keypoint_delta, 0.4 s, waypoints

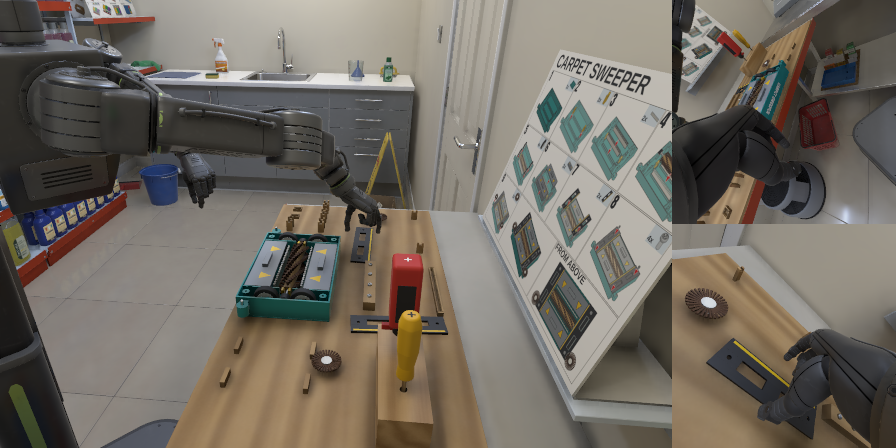R 74 499 988, 0 100 -1, 99 0 -12, 44, tips 13 1 105, 13 78 105, 5 37 62, -9 34 55, -18 34 49. L -339 435 1000, 0 100 0, -65 0 76, 12, tips 13 -22 104, 13 -57 105, 5 -37 63, -8 -34 55, -18 -33 50. Base. Camera 548, 1 44 90, 100 -1 0

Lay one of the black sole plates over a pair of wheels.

R500507499497500502506499500t500500500m500500500r500500500l500500500 L500500499503500498497500504t500500500i500500500m500500500r500500500l500500500 B500500500
